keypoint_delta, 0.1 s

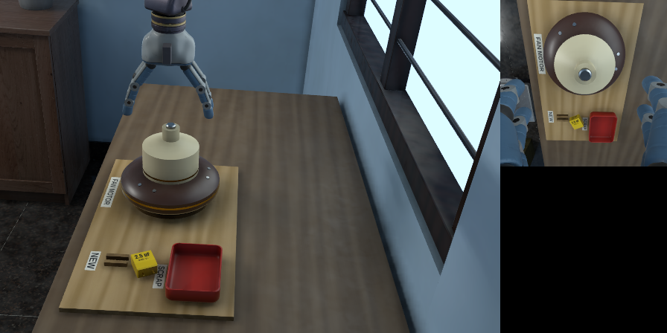R -117 478 970, 0 100 0, 100 0 5, 126, tips 18 -74 147, 18 74 147, -18 74 147, -18 -74 147. Camera 1523, 4 53 85, 100 -7 0

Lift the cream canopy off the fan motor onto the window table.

R500502503500500510501499497
